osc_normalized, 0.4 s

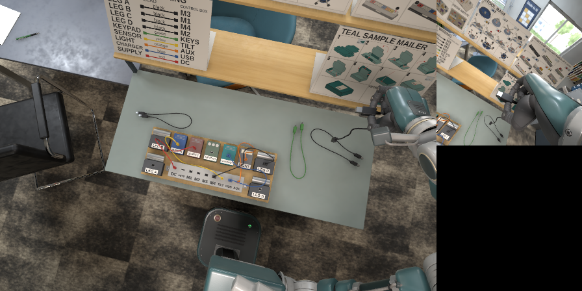R 546 -155 1556, 7 11 -99, 100 6 8, 5, tips 18 32 107, 18 60 108, 6 45 62, -11 44 56, -23 42 51. Base. Camera 303 132 2155, 16 4 -99, 23 -97 -1

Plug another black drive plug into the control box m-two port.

[0.000, 0.000, 0.000, 0.000, 0.000, 0.000, 1.00, 0.000, 0.000, 0.000, 0.000, 0.000, 0.000, 0.000, 0.000, 0.000, 0.000, 0.000, 0.000, 0.000, 0.000, 0.000, 0.000, 0.000, 0.000]
